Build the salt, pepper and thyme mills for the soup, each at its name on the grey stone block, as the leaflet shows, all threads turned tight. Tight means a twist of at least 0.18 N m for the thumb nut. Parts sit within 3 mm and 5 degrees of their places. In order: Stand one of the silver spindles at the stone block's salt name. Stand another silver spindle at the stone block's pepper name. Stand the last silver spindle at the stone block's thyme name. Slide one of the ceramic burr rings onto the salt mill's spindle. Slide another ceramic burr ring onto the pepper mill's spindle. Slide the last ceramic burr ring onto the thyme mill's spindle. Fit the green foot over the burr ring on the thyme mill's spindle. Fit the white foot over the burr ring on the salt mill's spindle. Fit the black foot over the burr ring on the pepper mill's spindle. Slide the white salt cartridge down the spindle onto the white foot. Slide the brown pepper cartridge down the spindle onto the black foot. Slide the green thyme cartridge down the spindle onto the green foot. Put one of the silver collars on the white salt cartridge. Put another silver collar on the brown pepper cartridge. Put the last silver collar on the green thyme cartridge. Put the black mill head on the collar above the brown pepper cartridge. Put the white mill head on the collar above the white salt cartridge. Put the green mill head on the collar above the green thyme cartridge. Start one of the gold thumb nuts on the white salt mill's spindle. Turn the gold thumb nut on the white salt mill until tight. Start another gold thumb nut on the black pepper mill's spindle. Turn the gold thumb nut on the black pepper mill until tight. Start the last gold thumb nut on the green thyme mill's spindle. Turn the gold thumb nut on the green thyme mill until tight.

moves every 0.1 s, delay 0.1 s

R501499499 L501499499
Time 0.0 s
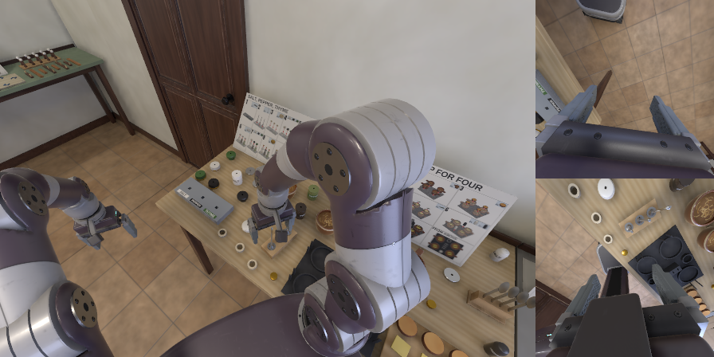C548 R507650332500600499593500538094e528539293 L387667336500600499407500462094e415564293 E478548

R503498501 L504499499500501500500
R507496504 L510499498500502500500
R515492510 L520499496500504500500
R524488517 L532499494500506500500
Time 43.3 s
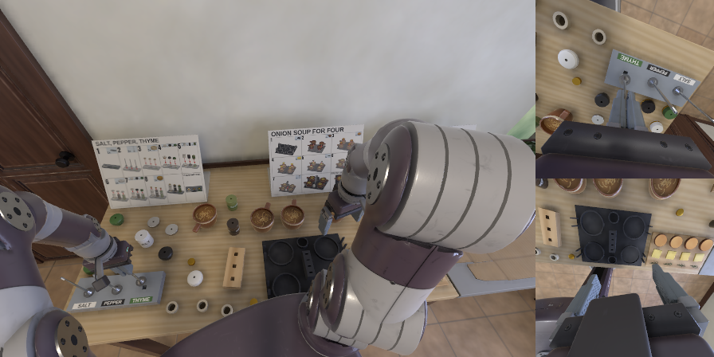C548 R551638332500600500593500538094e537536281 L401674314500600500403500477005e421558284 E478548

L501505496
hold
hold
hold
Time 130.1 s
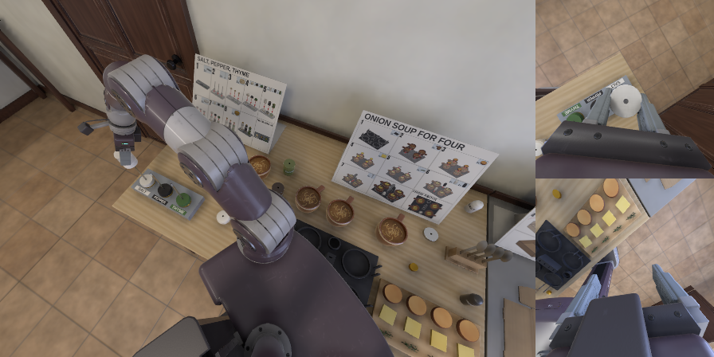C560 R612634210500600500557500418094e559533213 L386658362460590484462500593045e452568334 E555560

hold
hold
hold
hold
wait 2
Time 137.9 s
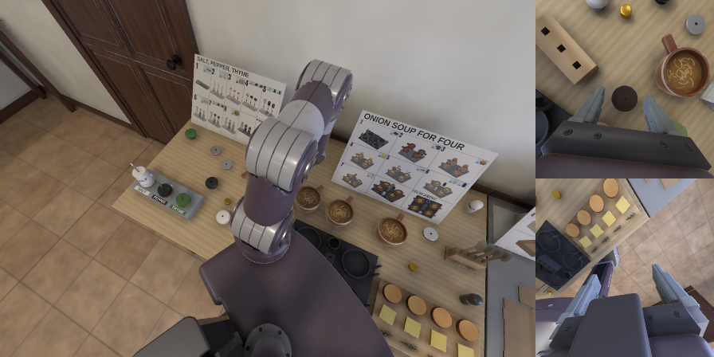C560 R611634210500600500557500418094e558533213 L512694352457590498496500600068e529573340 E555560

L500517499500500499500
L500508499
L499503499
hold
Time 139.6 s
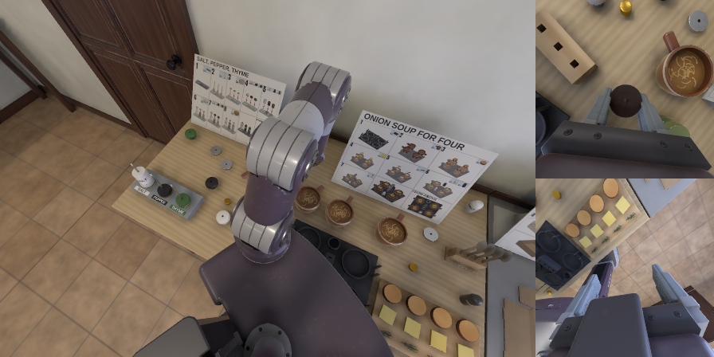C560 R611634210500600500557500418094e558533213 L512692352458591499496500600046e529575340 E555560

L479451499500498501500
L465461500499496501500
L453472501499495501500
L446481502500494501500
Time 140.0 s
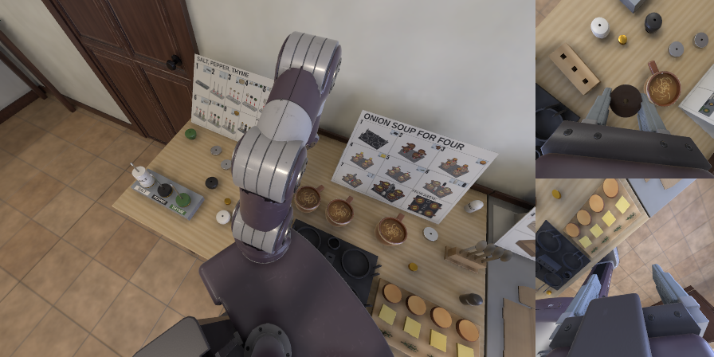C560 R611634210500600500557500418094e558533213 L502674353459591497493500600046e519558334 E555560

L444485502500494501500
L443487501500494501500
L443488501500495502500
L443488501500495502500
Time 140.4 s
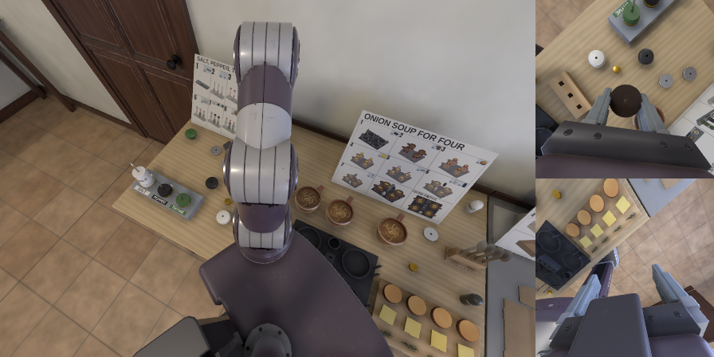C560 R611634210500600500557500418094e559533213 L479668353460591493484501599046e503552331 E555560

L443488501500494502500
L443487501501494502500
L443487501500494502500
L444487500500495501500
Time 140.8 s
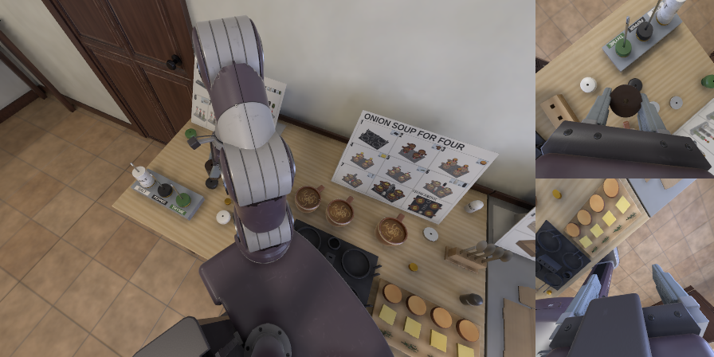C560 R612634210500600500557500418094e559533213 L455664354460591490476500597046e490551329 E555560

L444488500500495501500
L443488501500494502500
L444488501500494502500
L447488501500495501500
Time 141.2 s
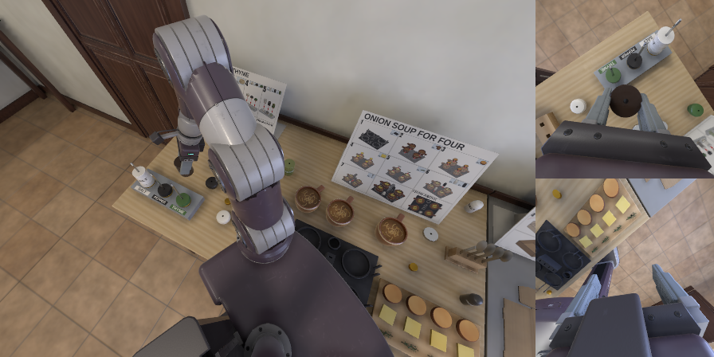C560 R612634210500600500557500418094e559533213 L432659355461591486468501595047e478551329 E555560

L453489501500496501500
L465492500500497501500
L478494500501498502500
L490496500
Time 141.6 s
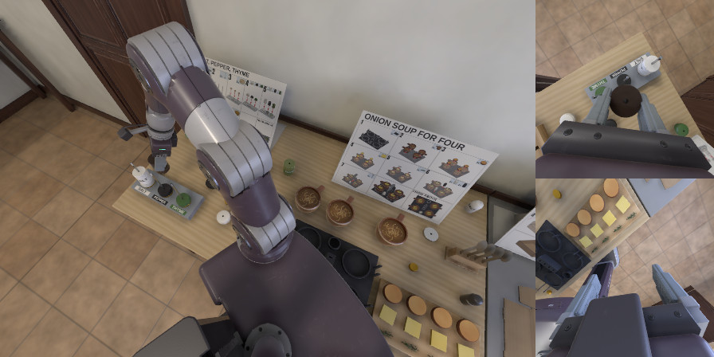C560 R612634210500600500557500418094e559533213 L415656355462591484463501593046e469553329 E555560

L498498500500499501500
hold
L501499499
hold
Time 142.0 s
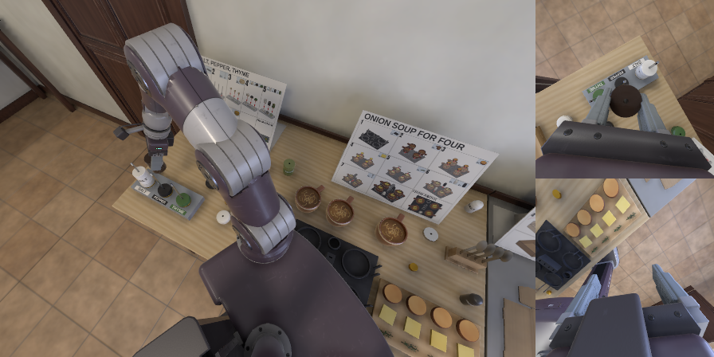C560 R612634210500600500557500418094e559533213 L413656355461591484462500592046e467554329 E555560

hold
hold
L502498499
hold
hold
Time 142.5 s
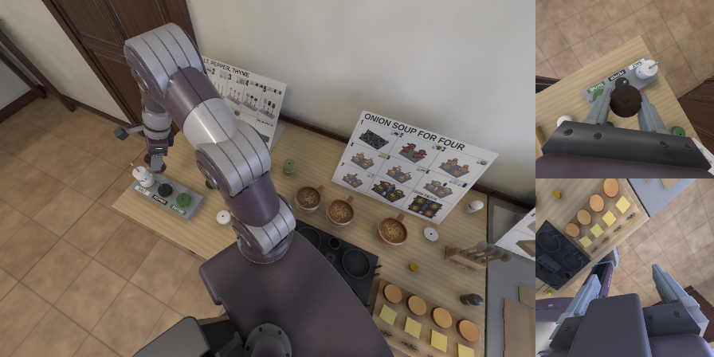C560 R612634210500600500557500418094e559533213 L413655355461591484462500592046e468554329 E555560

hold
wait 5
L496500497
L490501495
L484501492
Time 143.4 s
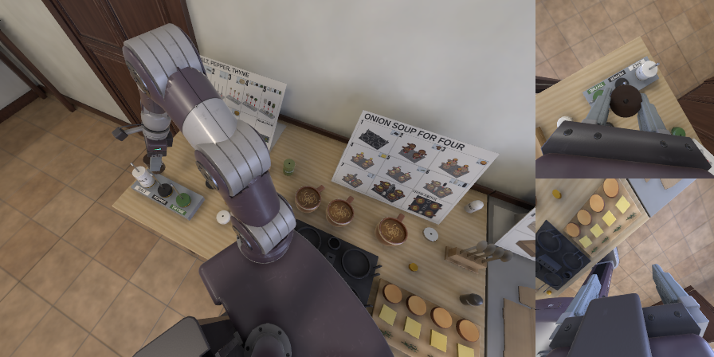C560 R612634210500600500557500418094e559533213 L412656354461591484462500592046e467554329 E555560

L481502491
L486503493
L495504497
L500503499
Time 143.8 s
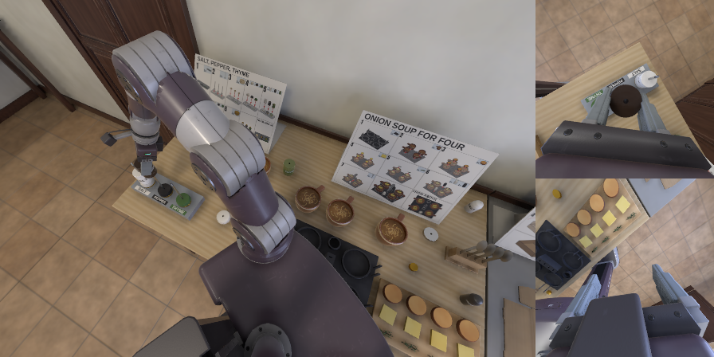C560 R612634210500600500557500418094e559533213 L405657352461591484462500592046e463556328 E555560

L502503500
L502503500
L501503499
hold
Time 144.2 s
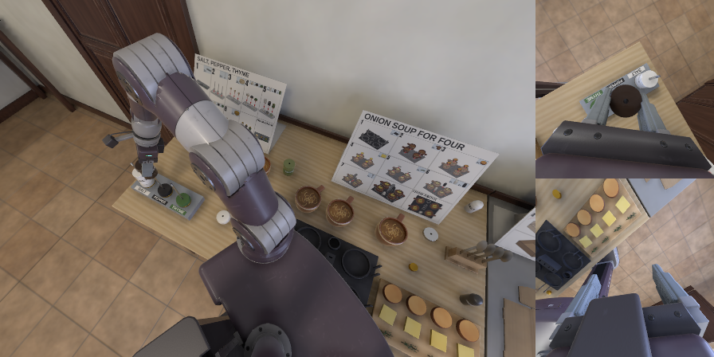C560 R612634210500600500557500418094e559533213 L405659352461591484462500592046e462557328 E555560

hold
hold
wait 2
L501505500
L501512500
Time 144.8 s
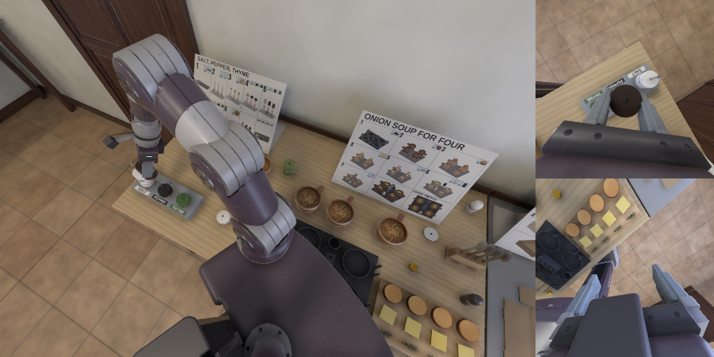C560 R612634210500600500557500418094e559533213 L405660352461591484462500592046e462557328 E555560

L501523500
L502532499
L501536499
L501537500
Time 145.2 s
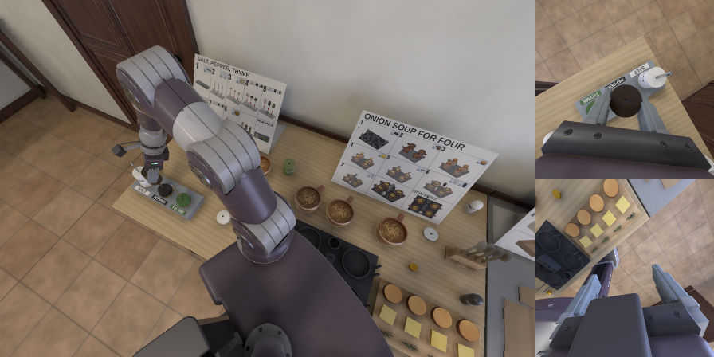C560 R612634210500600500557500418094e559533213 L405671352461591484462500592046e459563331 E555560

L501534500
L502530499
L502521499
L501511499
